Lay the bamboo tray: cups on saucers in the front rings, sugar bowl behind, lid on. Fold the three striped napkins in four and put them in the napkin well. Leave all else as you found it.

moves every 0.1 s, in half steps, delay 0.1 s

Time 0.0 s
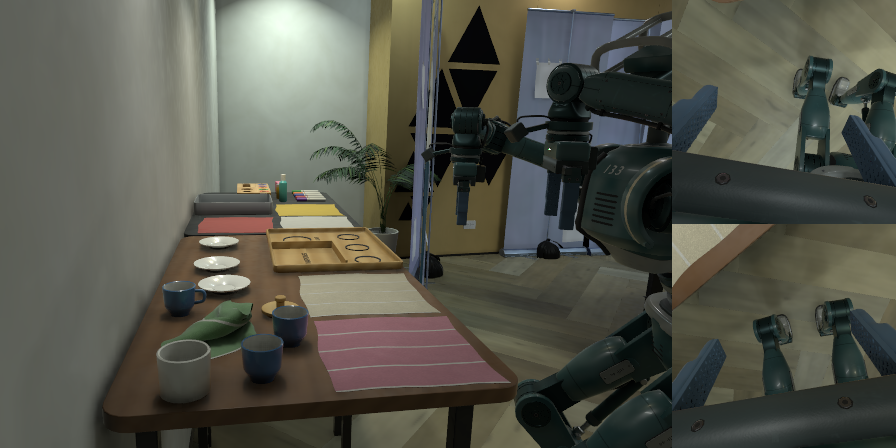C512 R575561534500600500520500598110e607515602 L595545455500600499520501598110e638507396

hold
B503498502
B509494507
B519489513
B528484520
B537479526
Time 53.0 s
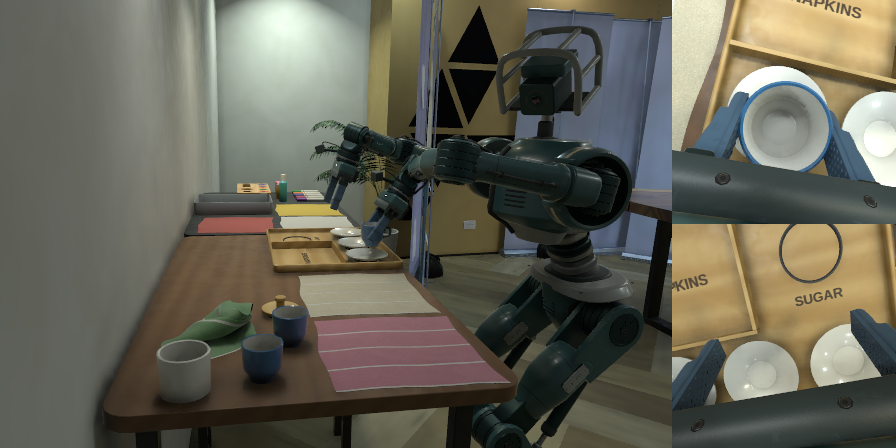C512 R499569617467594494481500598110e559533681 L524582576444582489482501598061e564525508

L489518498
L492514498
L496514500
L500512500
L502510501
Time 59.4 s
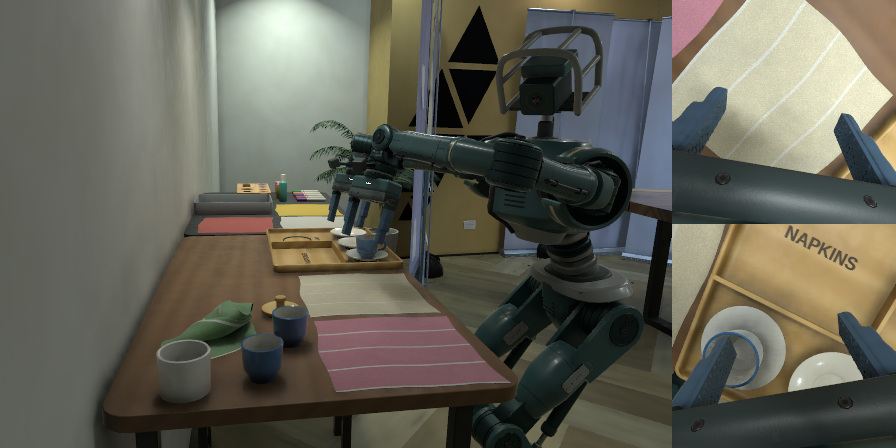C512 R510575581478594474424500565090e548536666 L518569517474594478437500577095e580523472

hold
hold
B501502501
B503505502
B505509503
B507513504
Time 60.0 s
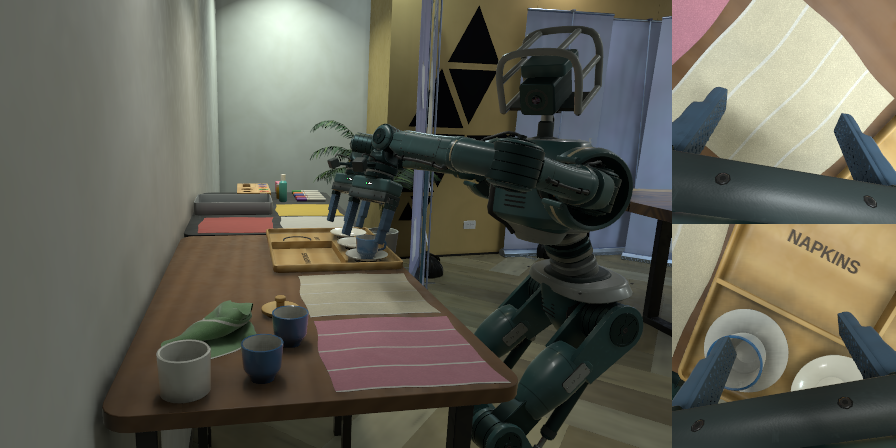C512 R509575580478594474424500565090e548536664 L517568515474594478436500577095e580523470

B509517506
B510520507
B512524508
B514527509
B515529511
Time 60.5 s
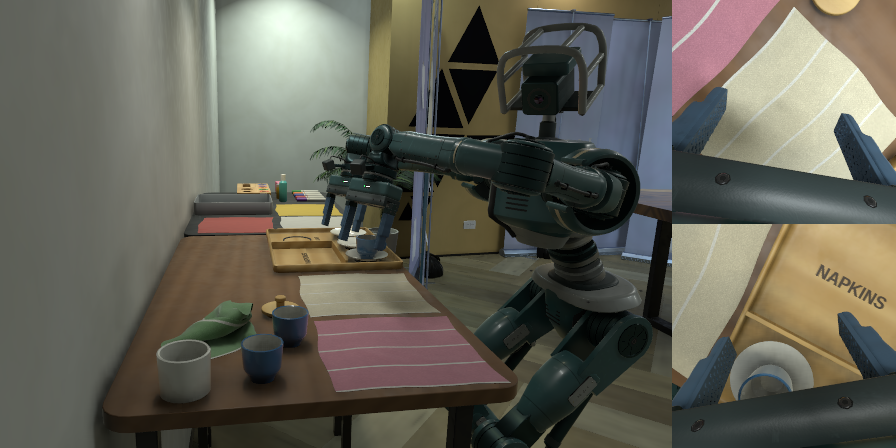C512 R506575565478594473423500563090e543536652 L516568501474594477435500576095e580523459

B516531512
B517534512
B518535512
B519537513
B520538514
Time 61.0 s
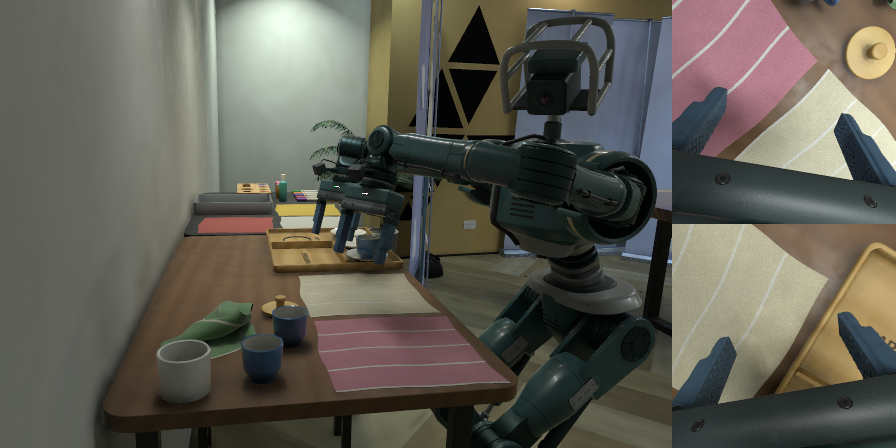C512 R501575540480594472420500560090e535536629 L514568476475594476431500573095e580523438

B520539514
B520540514
B520539514
B520539514
B520539513
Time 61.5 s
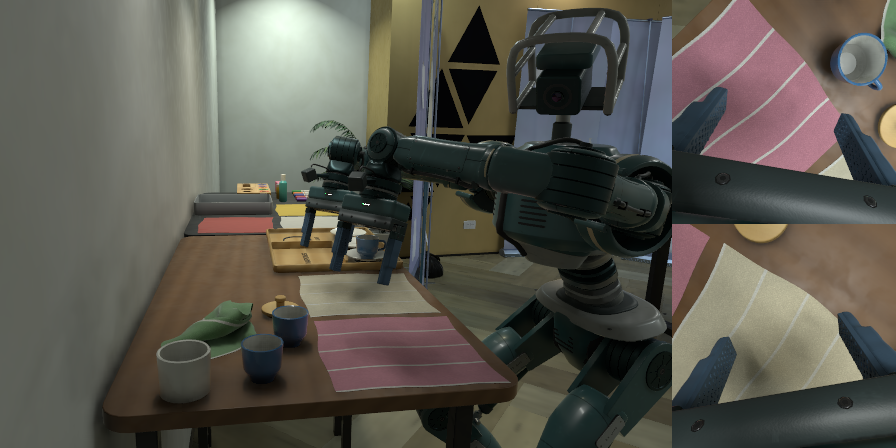C512 R497575507481594471417500555090e524536595 L513568444477594475427500569095e581523407

B519538513
B518535513
B517533512
B516531511
B515529510
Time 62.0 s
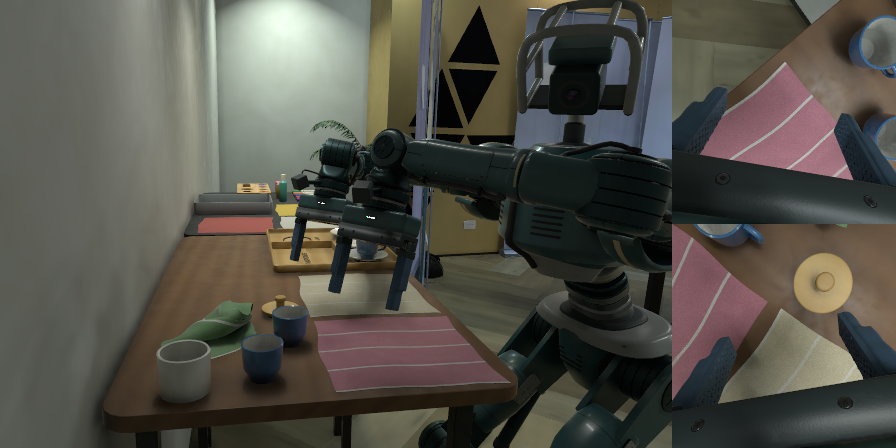C512 R494575480483594471414500551090e518536569 L514569417478594474424500565095e583523384

B514526509
B512523508
B510519507
R500500500 B508516506
B506513505
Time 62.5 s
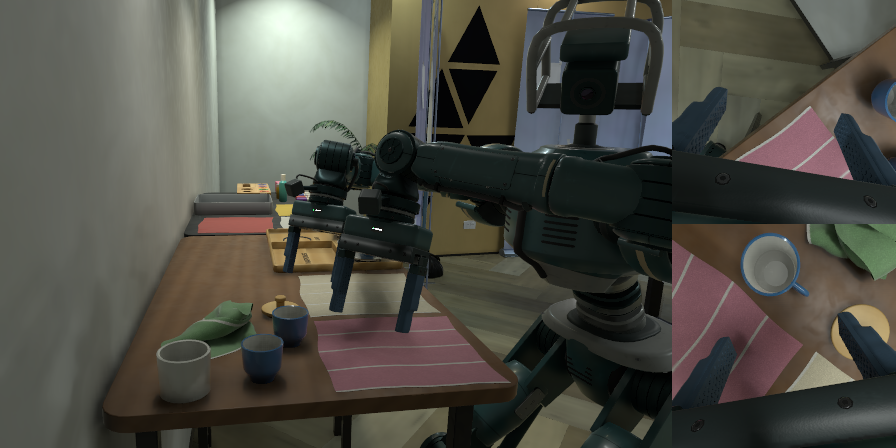C512 R493575464483594470413500549090e515536555 L515568402479594473422500563095e585523372

B504509503
B503505502
hold
hold
hold
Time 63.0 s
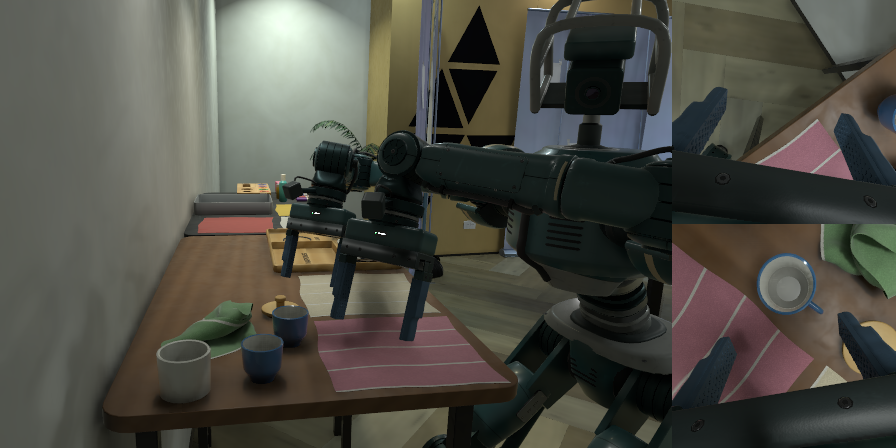C512 R493575459484594470412500548090e513536549 L515568397479594473422500562095e586523366

hold
hold
R496504495
R492510490
R488514488500498500500
R486516485
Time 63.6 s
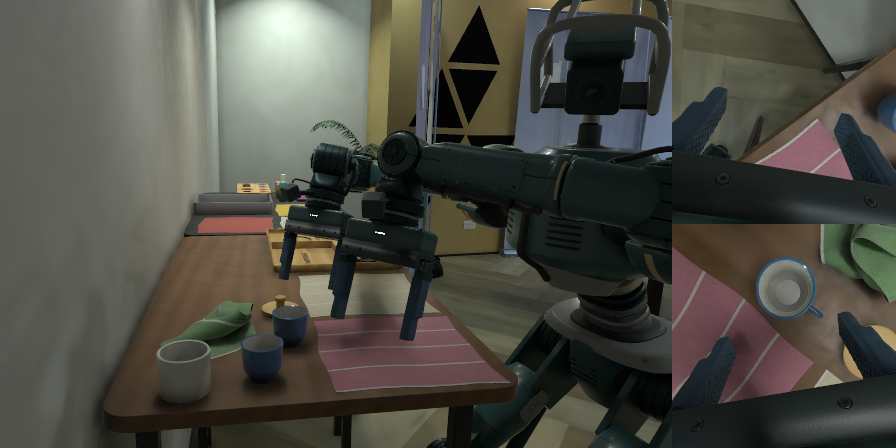C512 R492576457484594470412500548090e513536548 L515568397479594473422500562095e586523366

R484518484500498500500
R482520483
R483522481
R485522482500498500500
R488522486
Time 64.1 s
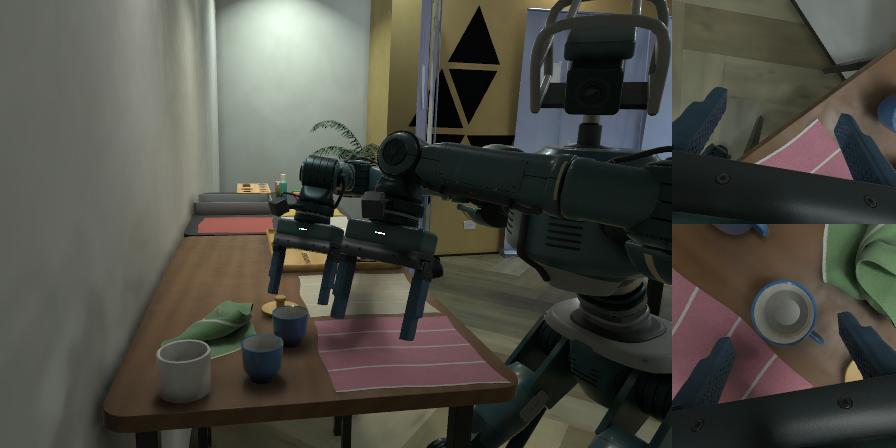C512 R488581453484594470412500547090e512539544 L515568397479594473422500562095e586523366

R490520489
R492522490
R494524490
R496528491
R495528492
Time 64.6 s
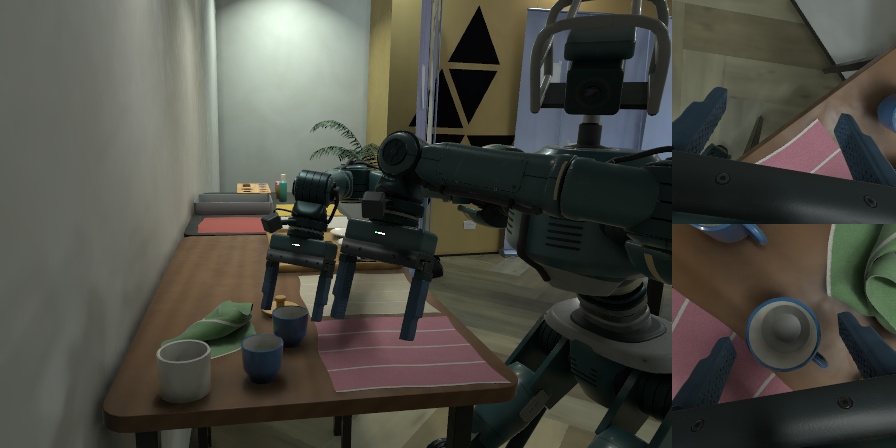C512 R486587450485594470411500546090e512541540 L515568397479594473422500562095e586523366

R497526493
R497524493
R498518496
R498512499
R500506500
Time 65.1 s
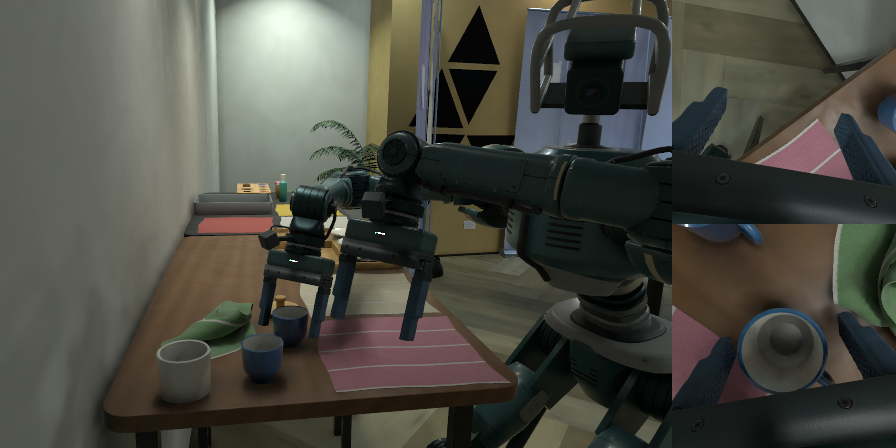C512 R485594448484594469411500546090e512544539 L515568397479594473422500562095e586523366

hold
hold
R500500500500500500460
R500500500500500500460
R500500500500500500460
R500500500500500500460
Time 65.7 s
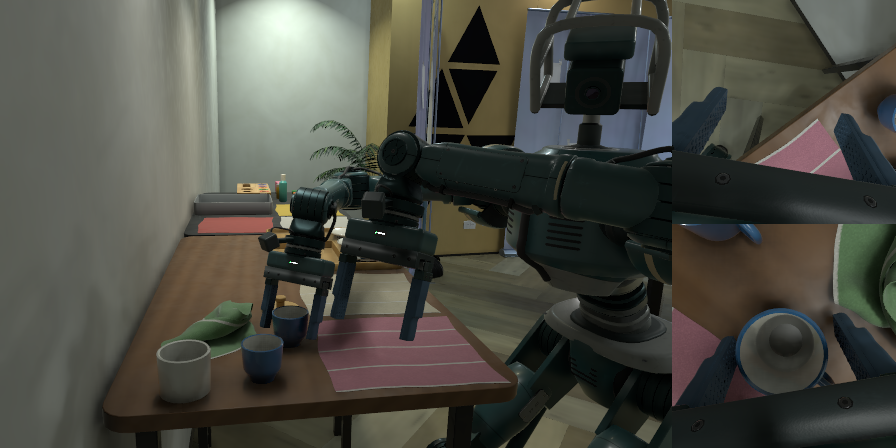C512 R485594448484594469411500546073e512545539 L515568397479594473422500562095e586523366

R500500500500500500460
R500500500500500500460
R500500500500500500490
R500500500500500500490
R500500500500500500490
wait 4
R500486500 L500500500500500500496
R501472503
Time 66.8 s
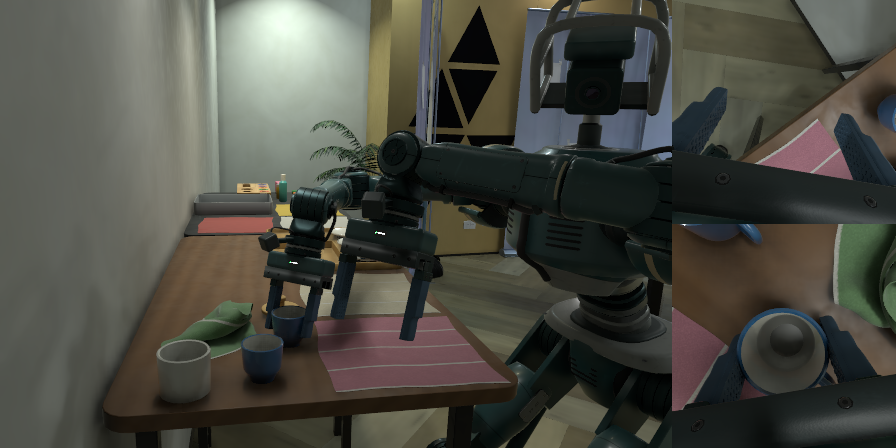C512 R485594448484594470411500546061e512545539 L515568397479594473422500562095e586523366

R502456504
R501450505
R501448505
R501450505
R502460508
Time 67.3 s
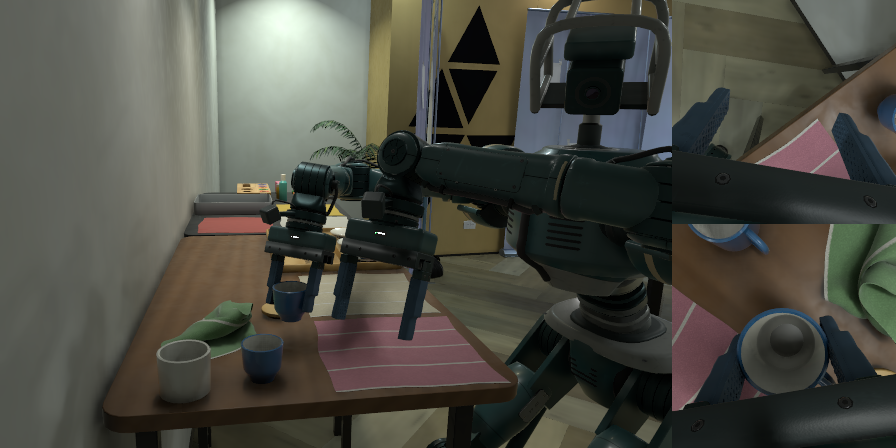C512 R485582449484594470411500546061e512540539 L515568397479594473422500562091e586523366

R501468510
R503478511502502501500
R503484514502504501500
R506490517500508500500
R506492522500512500500
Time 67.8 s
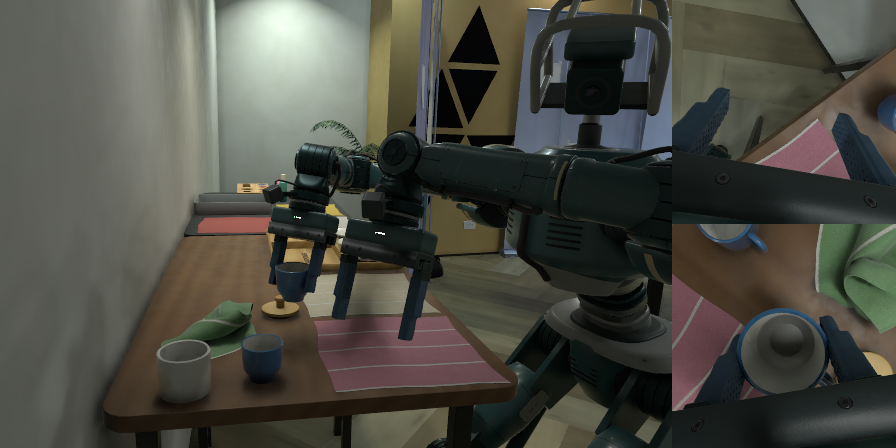C512 R486575453483594471412499548061e512536541 L515568397479594473422500562091e586523366

R505490526500516500500
R506490529500520500500
R507490535500524500500
R508492537500526500500
R507492539500526500500 L498500503
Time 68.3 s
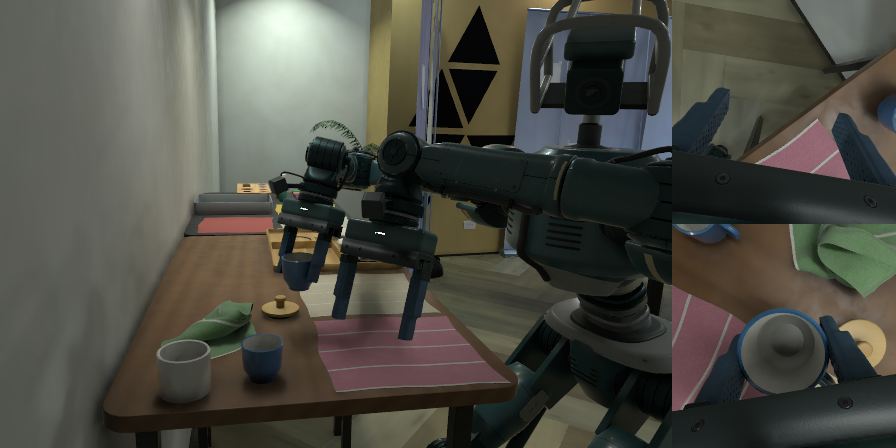C512 R488573461478594474422499563061e513535547 L515568397479594473422500562091e586523366

R509494540501528498500 L493502508500498500500
R509494543500532500500 L486504515
R508494545500534500500 L481504521500496500500
R510494546500534500500 L476504525500496500500
R510494546500536500500 L470506531500496500500
